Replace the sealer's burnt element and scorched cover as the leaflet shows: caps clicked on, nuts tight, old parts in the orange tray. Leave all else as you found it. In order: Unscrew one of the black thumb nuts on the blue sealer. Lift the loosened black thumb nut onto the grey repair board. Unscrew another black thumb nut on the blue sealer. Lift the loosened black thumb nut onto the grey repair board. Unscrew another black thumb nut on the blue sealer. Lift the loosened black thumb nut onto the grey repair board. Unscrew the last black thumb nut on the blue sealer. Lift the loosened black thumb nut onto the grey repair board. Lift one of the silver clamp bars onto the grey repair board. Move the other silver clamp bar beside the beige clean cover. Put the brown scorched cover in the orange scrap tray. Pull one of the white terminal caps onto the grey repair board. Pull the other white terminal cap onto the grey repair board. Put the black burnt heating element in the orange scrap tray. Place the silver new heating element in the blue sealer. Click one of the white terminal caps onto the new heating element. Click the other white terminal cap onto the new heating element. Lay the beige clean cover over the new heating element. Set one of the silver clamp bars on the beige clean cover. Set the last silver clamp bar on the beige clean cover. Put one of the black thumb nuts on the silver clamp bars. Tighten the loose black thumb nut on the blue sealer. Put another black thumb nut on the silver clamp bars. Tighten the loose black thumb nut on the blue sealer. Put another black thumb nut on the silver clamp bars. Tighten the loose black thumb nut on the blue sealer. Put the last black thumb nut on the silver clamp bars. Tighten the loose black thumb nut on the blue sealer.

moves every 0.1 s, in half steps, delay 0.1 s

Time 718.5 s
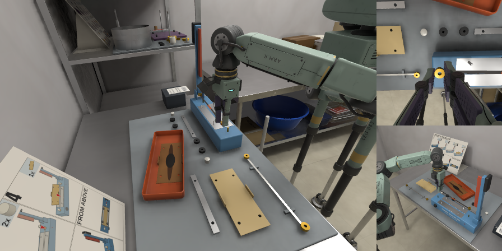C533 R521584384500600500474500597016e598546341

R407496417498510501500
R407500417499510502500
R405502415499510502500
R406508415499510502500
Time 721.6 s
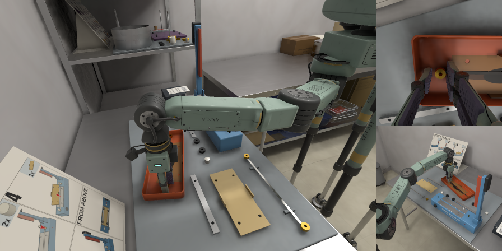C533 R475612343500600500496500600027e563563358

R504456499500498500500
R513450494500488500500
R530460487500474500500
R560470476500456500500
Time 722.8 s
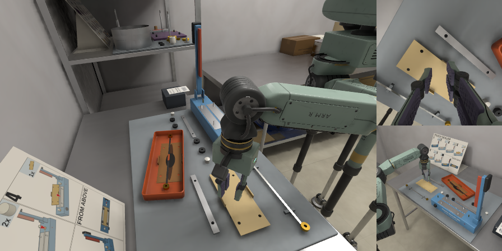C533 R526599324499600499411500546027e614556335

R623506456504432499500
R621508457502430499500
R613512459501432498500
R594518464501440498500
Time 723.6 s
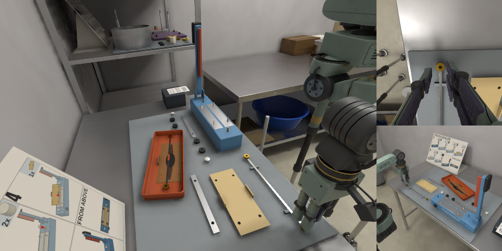C533 R561605311500600500404500472027e646558336

R500506500500498500500
hold
hold
R495508497
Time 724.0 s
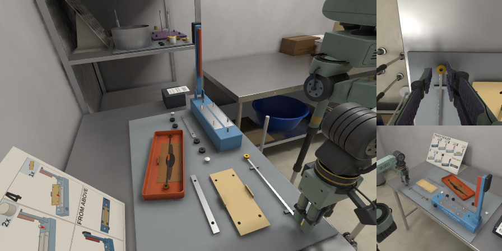C533 R561607311500600500405500470027e647559336

R493514496
R495518497
R500516500
R500512500
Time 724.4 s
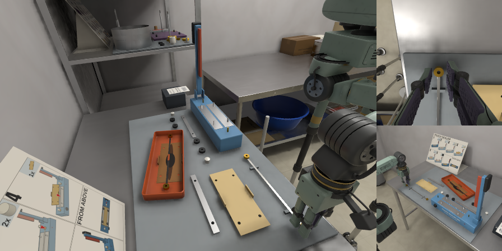C533 R560610311500600500405500470027e646560336

hold
hold
R500500500500500500474
hold
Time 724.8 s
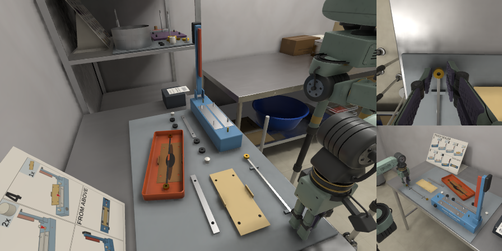C533 R560611311500600500405500470027e646561336

hold
hold
hold
hold
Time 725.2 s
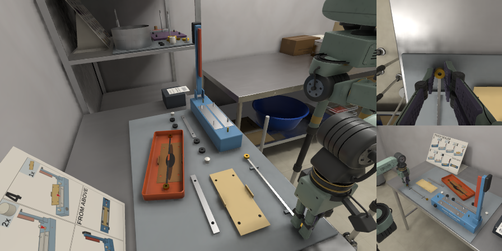C533 R560611311500600500405500470017e646561336

hold
hold
hold
hold
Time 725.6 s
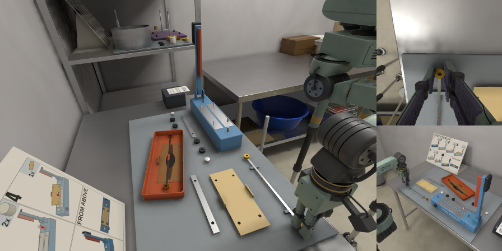C533 R560611311500600500405500470016e646561336

R500490500
R500478500
R500474500
R500480500
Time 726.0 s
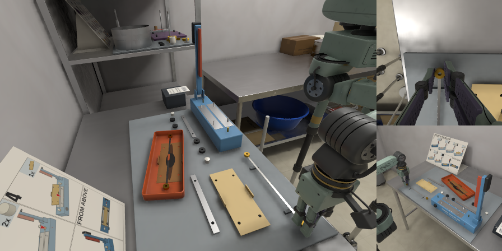C533 R560608311500600500405500470016e646560336

R500488500
hold
hold
hold
R501474502
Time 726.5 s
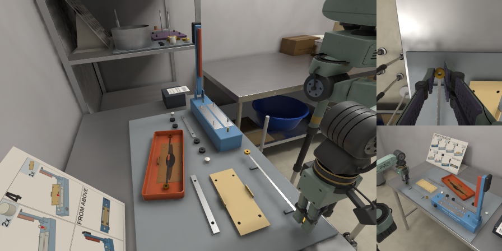C533 R560606311500600500405500470016e646558336

R498446507
R489418526
R480406547499500498500
R470410575498500499500
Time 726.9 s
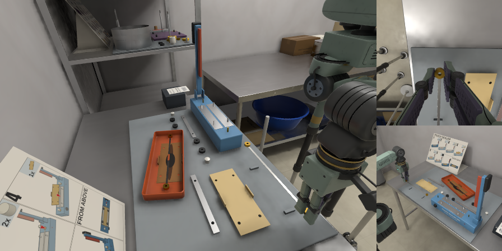C533 R559596313500600500405500470016e645553337

R463430596
R457452610499500498500
R453468618
R452484622e451478504
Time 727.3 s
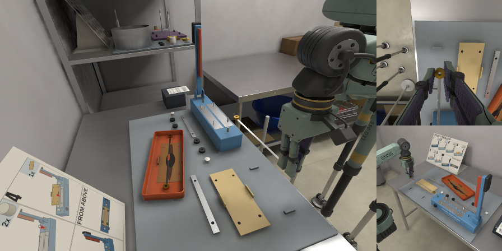C533 R552580332500600498405500470016e639542340

R451492625500500500500e441492498
R450500623e430502495
R451502625e423498500
R451506625e414502504
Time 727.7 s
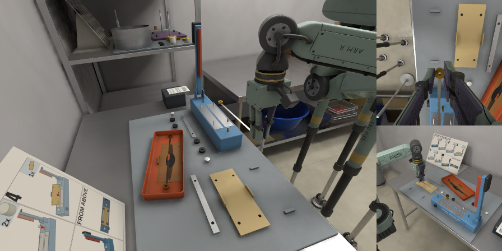C533 R542578358501600497405500470016e626538340

R455508617500500500500e414496512
R459512603e418502513
R465514587e429504512
R476522559e452508508
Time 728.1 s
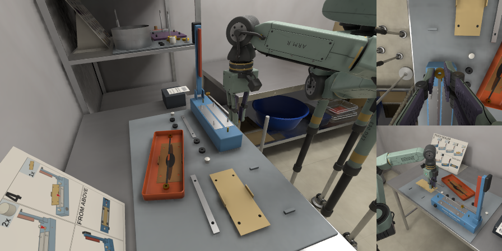C533 R532579383502600496405500470016e608537342

R488530531e478508502
R497532511e493512498
R499530502e498514494
R500518500e501510496
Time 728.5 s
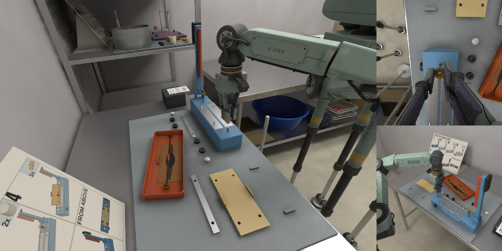C533 R529586392501600497405500470016e601540343

R500506500e499504498
hold
hold
R497506497
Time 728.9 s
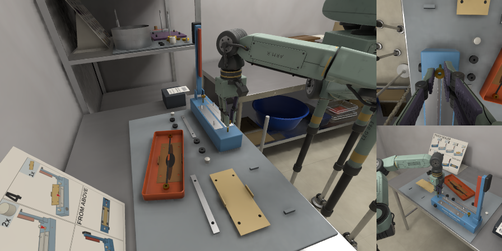C533 R529587392501600497405500470016e601540343

R495508497
R495506497
R498504499
R500506500
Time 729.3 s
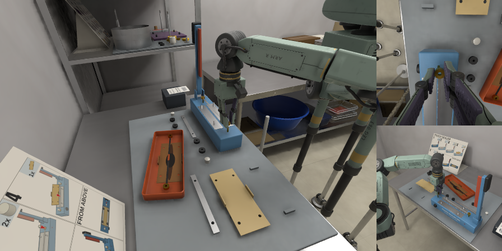C533 R528589391501600497405500470016e601541343

R500508500
R500510500
R500510500
R502506501498498501500
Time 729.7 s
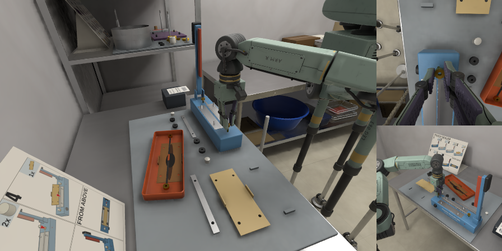C533 R528590391501600497405500470016e601542342

R504504501
R502504501
R502508499502500499500
R500514500
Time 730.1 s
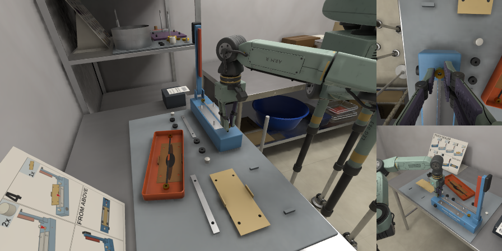C533 R528592391501600496405500469016e601542342

R500518500502500501500
R500520500505500503500
R500520500507500502500
R500512500
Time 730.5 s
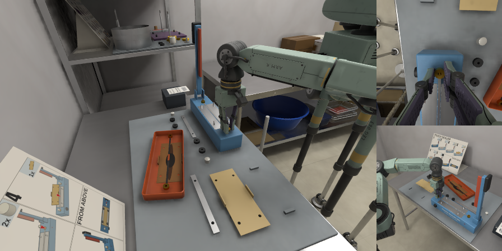C533 R528596391500600499405500469016e602544341

hold
hold
R500500500500500500510
hold
hold
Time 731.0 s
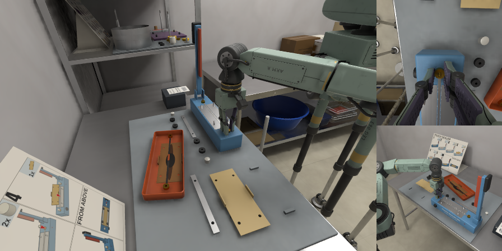C533 R528597391500600500405500469017e602546340

hold
hold
hold
R497478503500500500505
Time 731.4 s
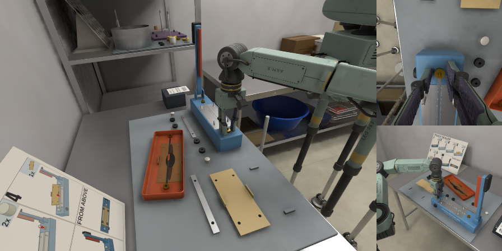C533 R528597391500600500405500469027e602546340

R487456512502500501500
R466454539507500502500
R442466567509502504500
R423482585511502503500e409498539
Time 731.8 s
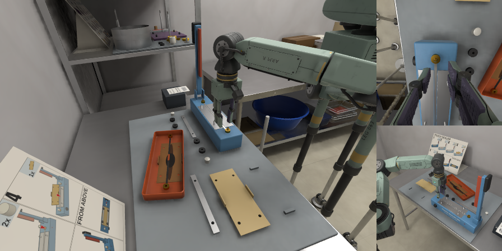C533 R524589397499600504405500469032e599543343

R413494596511500503500e399506548
R410502599511500503500
R410502599510500505500
R412500598510500505500
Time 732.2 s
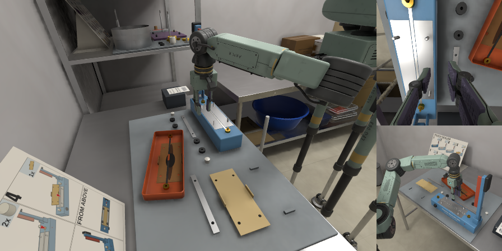C533 R505587417498599511405501470032e579543353

R410500599512500505500
R410502599512500505500
R410504599512500507500
R417518589510500507500
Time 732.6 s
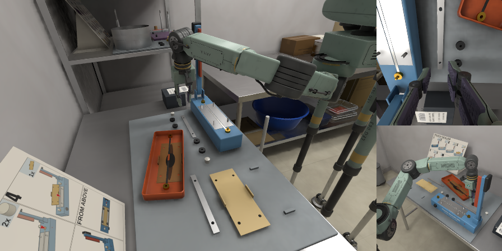C533 R486587438496598519404502471032e560544369

R427536579510500507500
R448562557512500505500
R469576530510500505500e484554501
R485570513507500504500
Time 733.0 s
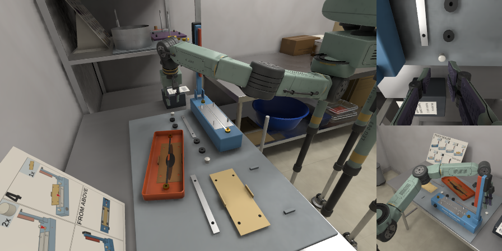C533 R473596453493596527404501471032e549550382

R495552504
R499528498503500503500
hold
hold
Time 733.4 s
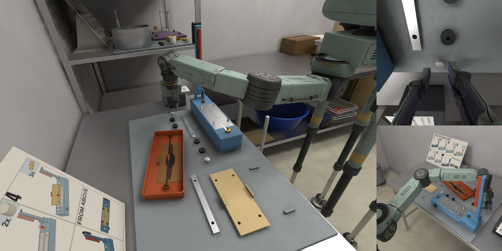C533 R472606454491595530404500471032e548557380

hold
R501510502
R499522502
R499528502
R500526500
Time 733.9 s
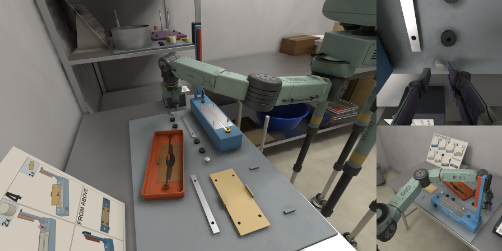C533 R472608454491595530404500471032e548559380

R499516498
hold
R500500500
R500500500500500500469
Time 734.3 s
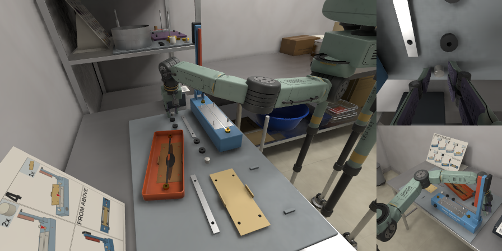C533 R472611454491595530404500471032e548560379

R500500500
hold
hold
hold
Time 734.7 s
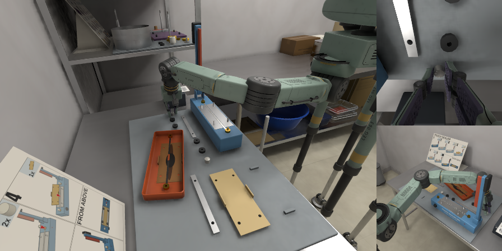C533 R472611454491595530404500471018e548560379

hold
hold
hold
hold
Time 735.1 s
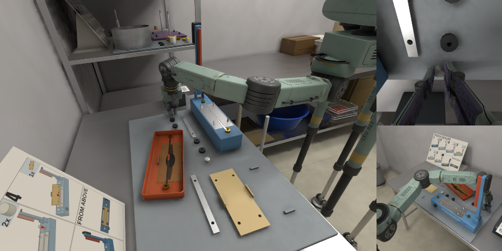C533 R472611454491595530404500471017e548560379

hold
R500476500
R504448499500502500500
R513416496498506501500
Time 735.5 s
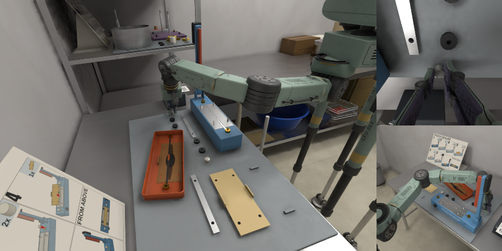C533 R472608454491595530404500471017e548560379

R531400491499512498500
R558404483499514498500
R584426475500514500500
R608454469500514500500e555482430
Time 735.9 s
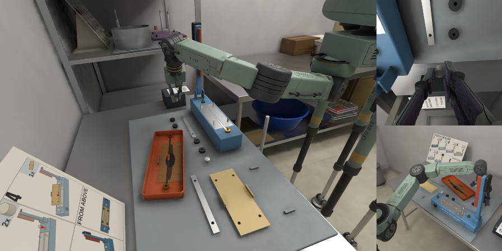C533 R481589451493595530402500479017e551550377

R616482468499512498500
R606500479501512496500
R592506494501512496500
R563510515499510496500
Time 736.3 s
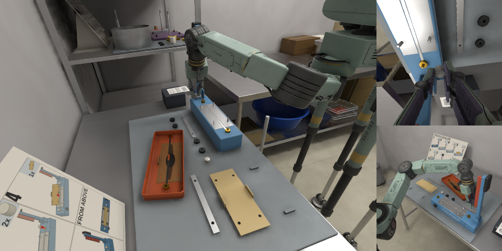C533 R504585446495595531401499488017e564547363

R530514531499508498500
R511518530
R503518516
R500512506502502499500
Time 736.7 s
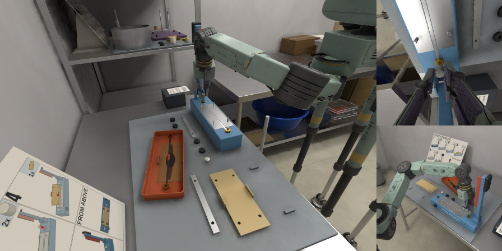C533 R510588451497595530400500492017e565547362

hold
R498500501500500500500
hold
R500502500
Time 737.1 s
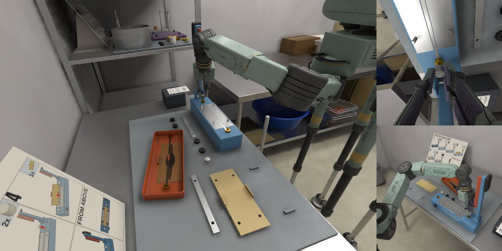C533 R510589452498595531400500493017e564548362

R501508498
R501514498
R500518500
R500518500
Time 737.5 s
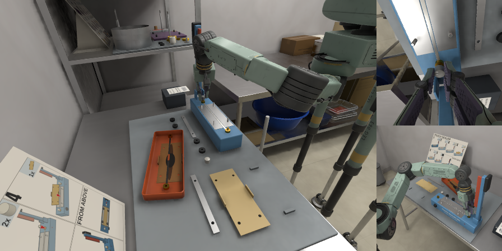C533 R510591452498595531400500493017e564549361

R500512500
hold
hold
R500510500
R500516500
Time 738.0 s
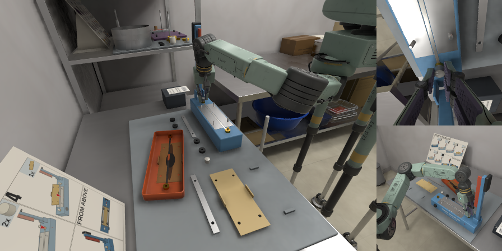C533 R510593451498595531400500493017e564550361

hold
hold
R500506500
R500498500
R500496500
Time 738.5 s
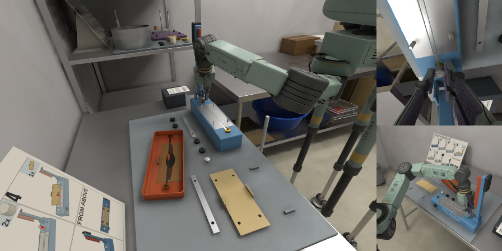C533 R510593451497595531400500493017e564550361

hold
hold
R500496500500500500514
R500498500
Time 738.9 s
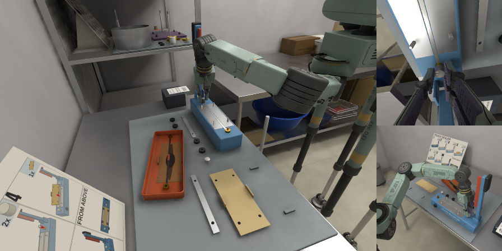C533 R510593451498595531400500493017e564550361

hold
hold
hold
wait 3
R499484498e499498502
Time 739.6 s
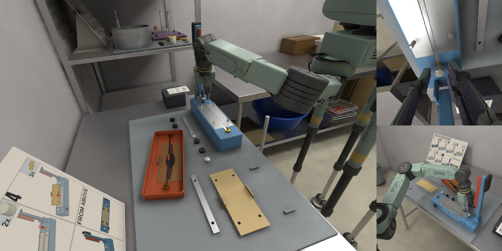C533 R510593451498595531400500493031e564550361

R500468492498498501500e502492501
R500466465496496499500
R499474432491496498500
R496482401489494499500
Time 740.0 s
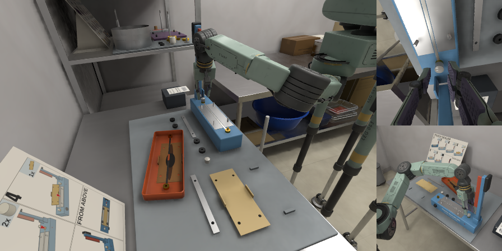C533 R510588448497596529400500491031e566548360

R498490384489492499500
R497494370489490497500
R497496368489492497500e553502462
R496500372487492498500e549506467
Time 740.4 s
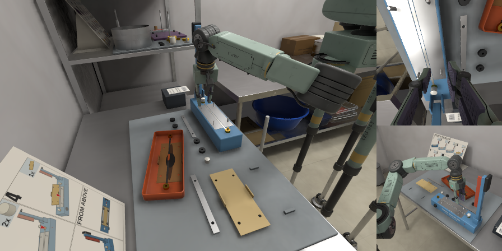C533 R509585421497598521401500485031e579546350

R496504370487492498500
R496510370487492498500
R497518370487492498500
R498534378485490498500
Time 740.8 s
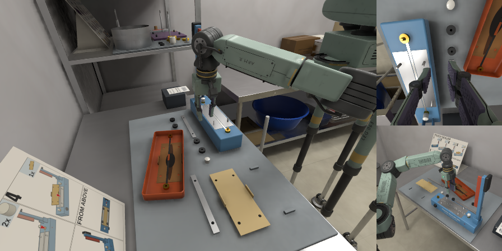C533 R509585397497599514402500480031e587547346

R497552388484490496500
R498570415486490496500
R498576451489492497500
R500566477491496498500e502528491
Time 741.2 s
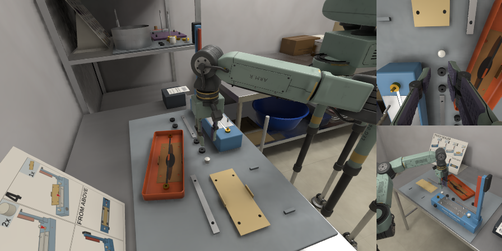C533 R508596374499600504404501473031e593550342

R500548494
R498526501
R499508502498498501500
R501500502
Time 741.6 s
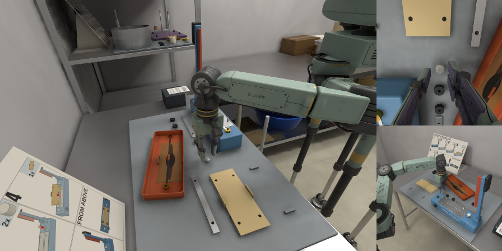C533 R508606371500600500404500471031e593555341

hold
hold
hold
R498514501
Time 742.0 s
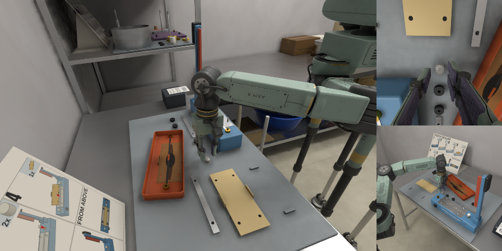C533 R508606371500600500405500470031e593554341

R498526501500502500500
R500532500
R500524500
R499514498
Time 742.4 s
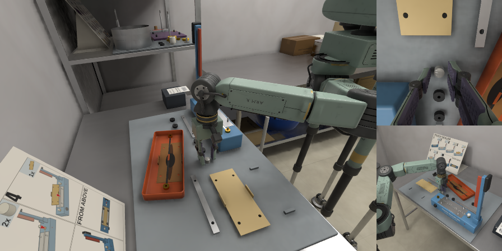C533 R508611371500600500404500471031e593556340

hold
R500502500
R500500500500500500469
R500500500
hold
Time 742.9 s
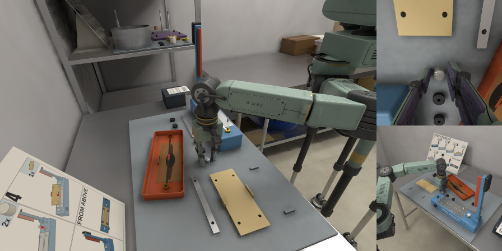C533 R508613371500600500404500471031e593557340

hold
hold
hold
hold
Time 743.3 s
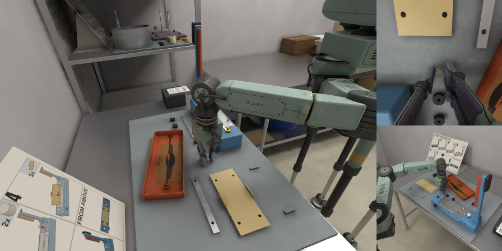C533 R508613371500600500404500471018e593557340

hold
hold
hold
R500476500
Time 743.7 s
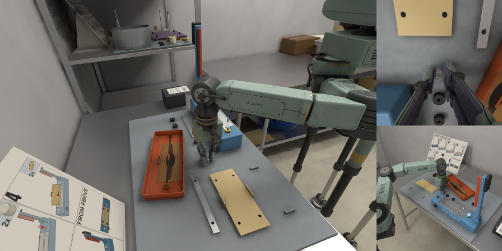C533 R508613371500600500404500471017e593557340

R502448501
R509416508
R515402516
R530408533
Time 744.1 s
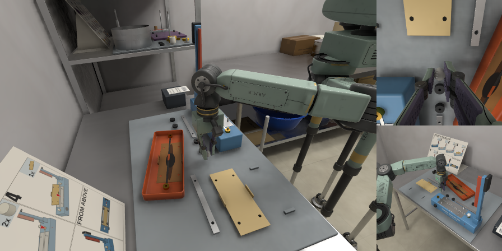C533 R509602371500600500404500471017e593552341

R547426549
R562458563e529478498
R568486568
R559502560
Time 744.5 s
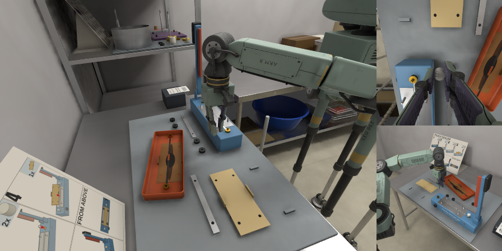C533 R518587381499600499404499471017e598543343

R544508545
R526518526
R512522511
R503516503
